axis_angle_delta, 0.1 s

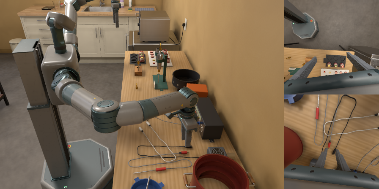R 612 -563 72, 11 0 -99, 4 100 1, 35. L 444 572 342, 0 0 -100, 0 100 0, 128. Base. Camera 229 -1222 814, 20 81 -55, 97 -23 1

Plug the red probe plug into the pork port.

right position: -1.1 -1.5 -0.2; rotation: -0.41 0.18 0.89 1.3
left position: 0.0 0.0 0.0; rotation: 0.56 -0.82 0.11 0.1
base: 0.0 0.0 0.0
